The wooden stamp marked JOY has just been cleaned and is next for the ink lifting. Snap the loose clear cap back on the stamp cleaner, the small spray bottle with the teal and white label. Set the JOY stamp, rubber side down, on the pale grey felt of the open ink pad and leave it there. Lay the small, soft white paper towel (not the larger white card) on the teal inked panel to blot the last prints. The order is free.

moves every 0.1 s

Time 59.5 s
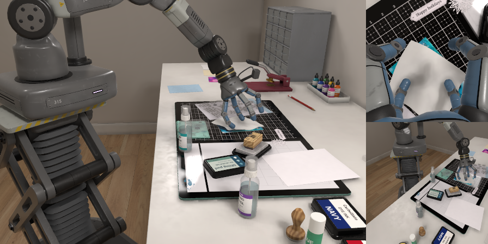C523 R548591482547584473413539469086t500452623i548500623m500552622r450500623e470501483

Rm500505500
R498503499499501500500m500504501r492500500
Rm500503501r493500500
Rm500503501
R498501500m500502501r494500500
R498493500m500501500r495500500
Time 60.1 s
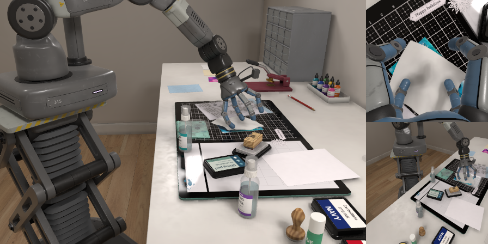C523 R548591482547584473413539470086t500452623i548500623m500552623r449500623e470501483

R497482500m500501500
R494466503m500497500r501500500
R489457506m500496500r506500500
R485456508m500496500
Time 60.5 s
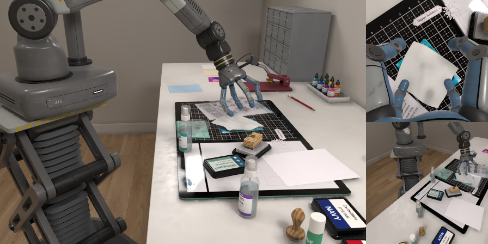C523 R546579483547584472413539470085t500452623i548500623m500550623r447500623e466491484

R483460509r505500500
R484468509
R488477507
R493487503
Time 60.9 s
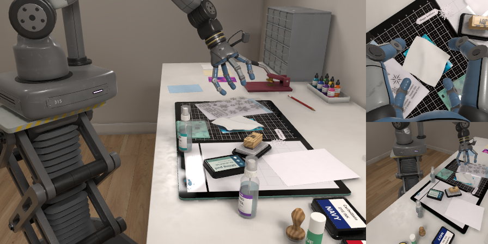C523 R540566487547584472413539470083t500452623i548500623m500548623r452500623e460479484

hold
hold
hold
hold
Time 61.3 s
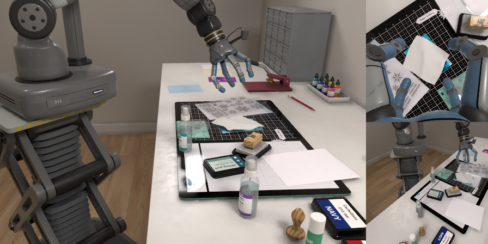C523 R539565487547584472413539470083t500452623i548500623m500548623r452500623e459478484

hold
hold
hold
hold
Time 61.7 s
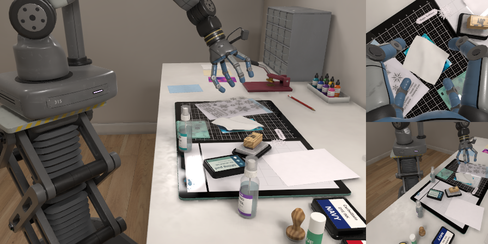C523 R539565487547584472413539470083t500452623i548500623m500548623r452500623e459478484

done
